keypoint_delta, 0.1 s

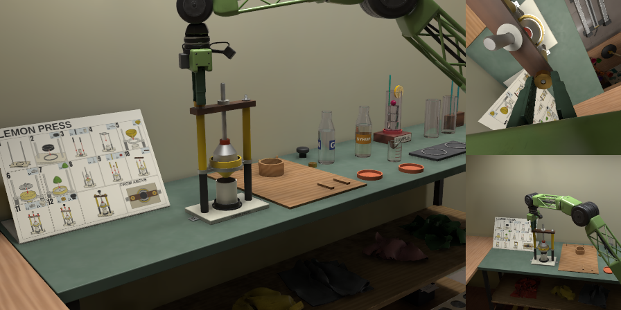R -91 235 1400, 0 100 0, 27 0 -96, 26. Base. Camera 536, -1 25 97, 100 3 0

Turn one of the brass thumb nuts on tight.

R500499499497500510503500490 B500500500
